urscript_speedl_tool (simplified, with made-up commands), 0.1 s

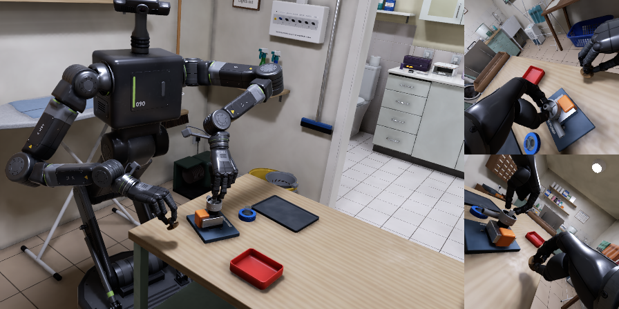R -124 663 1051, 50 85 -17, 80 -53 -28, 6, tips 15 36 124, 24 56 125, 6 57 126, -10 43 56, -22 42 51. L 5 617 1146, -4 100 -2, -34 1 94, 13, tips 15 -31 124, 23 -60 125, 7 -60 125, -10 -43 56, -22 -41 51. Base. Camera 1541, 4 39 92, 100 -9 0

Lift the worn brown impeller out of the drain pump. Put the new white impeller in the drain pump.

right: speedl(in_tool([-0.005, -0.003, -0.001, 0.00, 0.00, 0.00]), a=5)
right: rq_move(255)
right: set_thumb([0.000, 0.000, 0.000])
right: set_index([0.000, 0.000, 0.000])
right: set_middle([0.000, 0.000, 0.000])
right: set_ring([0.000, 0.000, 0.000])
right: set_little([0.000, 0.000, 0.000])
left: speedl(in_tool([0.000, -0.001, -0.040, 0.00, 0.00, 0.00]), a=5)
left: rq_move(218)
left: set_thumb([0.000, 0.000, 0.000])
left: set_index([0.011, -0.018, 0.002])
left: set_middle([0.000, -0.018, 0.000])
left: set_ring([0.004, 0.006, 0.010])
left: set_little([0.000, 0.000, 0.000])
set_base([0.000, 0.000, 0.00])
